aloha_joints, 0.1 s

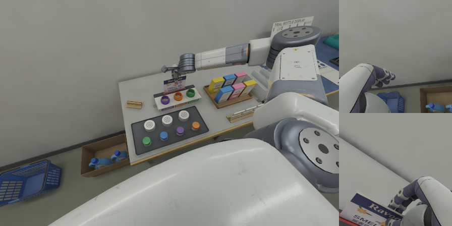R joints 98 58 -118 106 -138 54 -96, 602 -310 123, 9 -1 -100, 97 -22 9, 6, tips 15 36 124, 24 57 126, 7 57 125, -10 41 66, -21 40 59. L joints 128 68 -84 123 -91 108 -109, 420 306 451, 0 0 -100, -93 -36 0, 96, tips 15 12 123, 21 -106 124, 4 -106 125, -13 -107 122, -28 -104 102. Torso joints 757. Base. Head -26 57. Camera 113 -31 605, 49 -24 -84, -44 -90 0
[2.241, 1.186, -1.459, 2.154, -1.590, 1.880, -1.896, 1.00, 0.015, 0.012, 0.123, 0.021, -0.106, 0.124, 0.004, -0.106, 0.125, -0.013, -0.107, 0.122, -0.028, -0.104, 0.102, 1.708, 1.017, -2.055, 1.856, -2.401, 0.947, -1.684, 0.06, 0.015, 0.036, 0.124, 0.024, 0.057, 0.126, 0.007, 0.057, 0.125, -0.010, 0.041, 0.066, -0.021, 0.040, 0.059, 0.757, 0.000, 0.000, 0.000, -0.455, 0.995]

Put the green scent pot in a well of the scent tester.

[2.241, 1.186, -1.459, 2.154, -1.590, 1.879, -1.896, 1.00, 0.015, 0.012, 0.123, 0.021, -0.106, 0.124, 0.004, -0.106, 0.125, -0.013, -0.107, 0.122, -0.028, -0.104, 0.102, 1.707, 1.013, -2.054, 1.851, -2.399, 0.946, -1.685, 0.06, 0.015, 0.036, 0.124, 0.023, 0.058, 0.126, 0.007, 0.058, 0.125, -0.010, 0.041, 0.065, -0.021, 0.040, 0.059, 0.757, 0.000, 0.000, 0.000, -0.456, 0.994]
